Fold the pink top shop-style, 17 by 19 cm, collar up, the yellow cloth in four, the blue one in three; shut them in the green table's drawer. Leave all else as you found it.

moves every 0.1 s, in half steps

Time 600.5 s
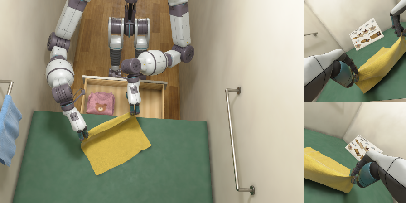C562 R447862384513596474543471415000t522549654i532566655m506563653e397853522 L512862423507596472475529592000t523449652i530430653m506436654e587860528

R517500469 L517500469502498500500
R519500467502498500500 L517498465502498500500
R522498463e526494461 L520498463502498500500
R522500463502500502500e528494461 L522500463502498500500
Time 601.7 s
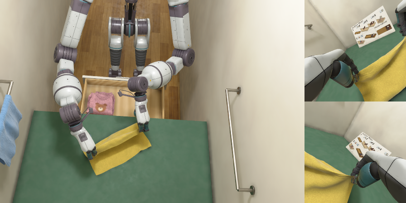C562 R459868361511597479546476415000t522549654i532566655m506563653e411848500 L524868400507597478467523592000t523449652i530430653m506436654e586856517

R513522475502498500500 L513522477500496500500
R509520476 L511520476500496500500
R509520480500498502500 L509522480500496500500
R511520482 L509518482500496502500
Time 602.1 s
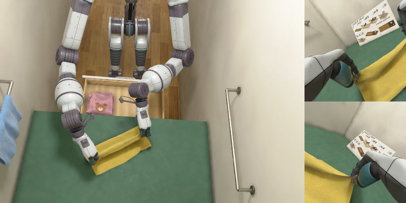C562 R461872356511597480547478415000t522549654i532566655m506563653e414846495 L526872395508597479465522591000t523449652i530430653m506436654e585856516

R509520484 L509518484
R507520486500498500500 L507520486502498500500
R504516488 L506518488
R504514490500498500500 L504516490500498500500
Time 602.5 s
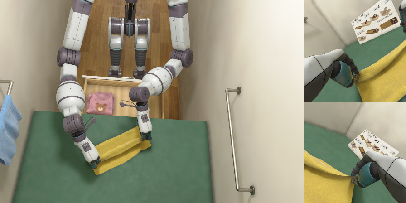C562 R463877353511598481549478416000t522549654i532566655m506563653e417845493 L528876392508598480463521590000t523449652i530430653m506436654e584856515

R504516492 L504516492500496500500e500498496
R504514490 L504516492
R504514492500498500500 L504512492
R504512494 L504514494
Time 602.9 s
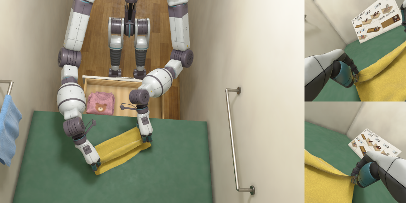C562 R464880351511598481550478416000t522549654i532566655m506563653e418844491 L529880390508598480461521590000t523449652i530430653m506436654e584855515

R502508496 L502508496500498500500
R502502498
hold
hold
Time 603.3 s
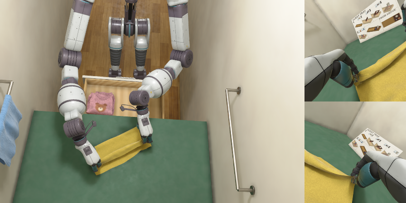C562 R464881350511598481550478416000t522549654i532566655m506563653e419844491 L529881389508598481460521589000t523449652i530430653m506436654e583855515

hold
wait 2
R500500500502500500500 L500502500
hold
hold
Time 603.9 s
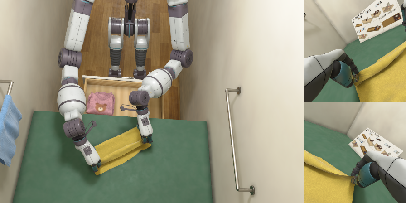C562 R465881350511598482550479416000t522549654i532566655m506563653e419844490 L529881389508598481460521589000t523449652i530430653m506436654e583855515

hold
R500504500 L500502500
R500506500 L500506500
R500510500500500502500 L500510500502498500500
R500510500502500502500 L500510500
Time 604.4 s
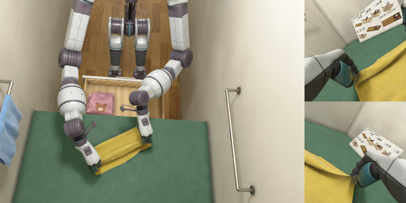C562 R465882350511598482550479416000t522549654i532566655m506563653e419844490 L529882390508598481460521589000t523449652i530430653m506436654e583856515

R500512500 L500512500502496502500
R500514500504500502500 L500516502504496502500
R500518502506500504500 L500518502506496502500
R500516502 L500516502506496502500
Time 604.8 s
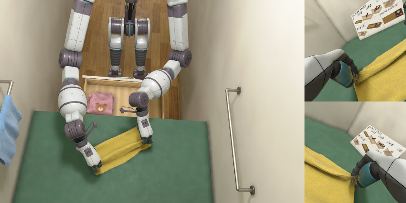C562 R465885351509598485551482416000t522549654i532566655m506563653e420843489 L529886390508598484457518589000t523449652i530430653m506436654e581856515

R500516504506500502500 L500514502506496502500
R498516506508500504500 L500516504506498504500
R498510502506500504500 L498512504506498504500
R498510504506500504500 L498510504506498502500
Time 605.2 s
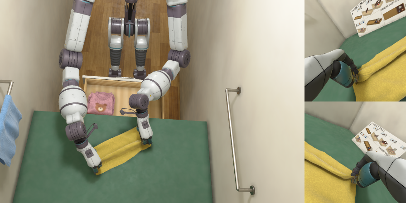C562 R464888352506599489551487415000t522549654i532566655m506563653e420843488 L529889391505599489455512588000t523449652i530430653m506436654e579857515

R500508504506500504500 L498508504506498502500
R498506502504500502500 L498506502504498502500
hold
hold
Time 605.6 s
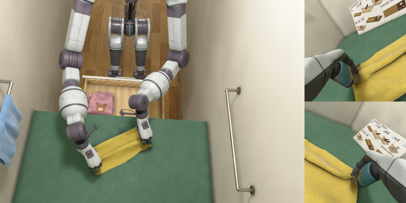C562 R464890352505600492551491414000t522549654i532566655m506563653e421842487 L529890391504600492454509588000t523449652i530430653m506436654e578857515

hold
R500500500
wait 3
R500502502
hold
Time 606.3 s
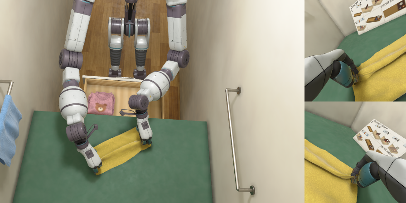C562 R464890352505600492551491414000t522549654i532566655m506563653e421842488 L529890391504600492454509588000t523449652i530430653m506436654e578857515

hold
hold
R500498500498500500500 L500498500498500500500
R500496500496500498500 L500494502496500498500
R500494500496500498500 L500492504494500496500
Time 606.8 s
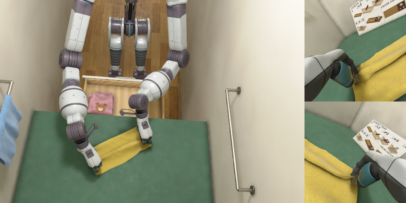C562 R464890353505599490551489415000t522549654i532566655m506563653e420843488 L529890392505599490454511588000t523449652i530430653m506436654e578857515

R498494502496500498500 L500492502492502496500
R498496502494500496500 L498494502492502496500
R500498504494500496500 L498494504492500496500
R500498504494500496500 L498494504492500496500
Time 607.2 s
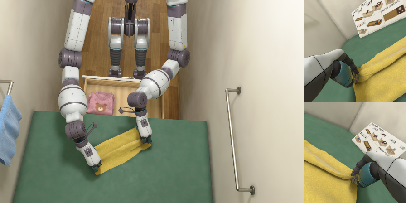C562 R464889353508599487551485415000t522549654i532566655m506563653e419844491 L529888392508598485455517587000t523449651i530430653m506436654e579857517

R498496504494500496500 L498496506490502496500e512500508
R498498504492500496500 L498498508490502496500
R500500504492500496500 L498500508490500496500
R500502506494500496500 L496502508492500496500
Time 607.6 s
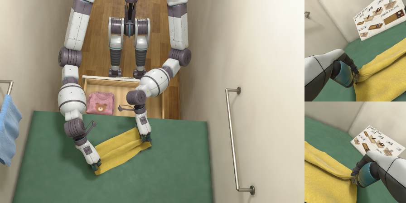C562 R464888353510598482550479416000t522549654i532566655m506563653e418846494 L528887393511597478456524587000t523449651i530430653m506436654e581858519

R498500506494500496500 L494502510492500496500
R498502508494500498500 L493502514
R496506510 L491506518498500498500
R494504512 L489506520498500498500
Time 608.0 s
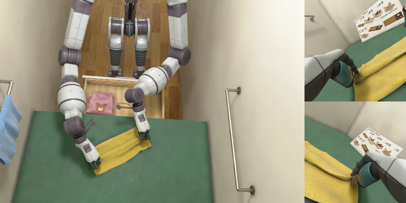C562 R463889355512597478550475417000t522549654i532566655m506563653e417848497 L527888396513596474457529585000t523449651i530430653m506436654e581859522

R494502512500500498500 L487506520498500500500
R493506514 L489508520498500500500
R492506512498500500500 L491506518
R494504508 L494504512
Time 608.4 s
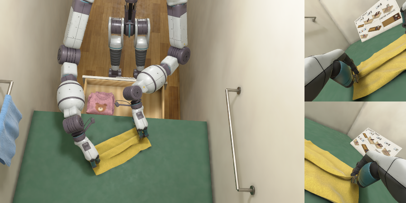C562 R462890358513597477549474417000t522549654i532566655m506563653e415849500 L524889400514595472457531585000t523449651i530430653m506436654e580861525

hold
hold
hold
hold
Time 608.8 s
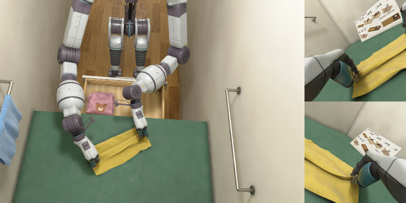C562 R461890358513596477549474417000t522549654i532566655m506563653e415850501 L524889400514595472457531585000t523449651i530430653m506436654e580861525

R502500500502500500500 L502500498506500502500
R502498498 L502500498512498506500
R502498496504500502500 L502500496518498509500e495494480
R502500496506500502500 L502504496522498511500
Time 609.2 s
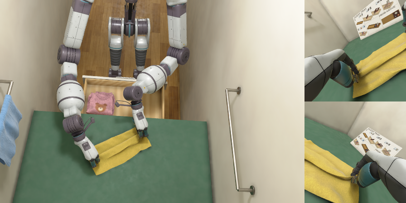C562 R462890358512597479550476417000t522549654i532566655m506563653e415849500 L524889400510597480455522587000t523449651i530430653m506436654e579860523

R502500494504500502500 L504504492523498513500
R502498496504500504500 L504504494525496513500
R502498498506500504500 L504506494523496513500e487490473
R502498496 L502508496522496511500e501484468
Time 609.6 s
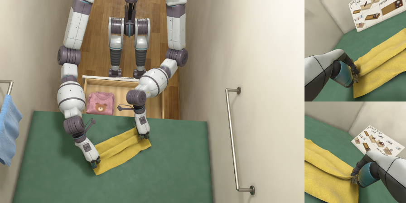C562 R462889357510598482550479416000t522549654i532566655m506563653e416848497 L525890400502600496452505588000t523449651i530430653m506436653e577859518

R502498496504500502500 L504508494520496509500e509482466
R502500498504500502500 L504510496516496509500e509484472
L502508498508496504500e505492486
hold
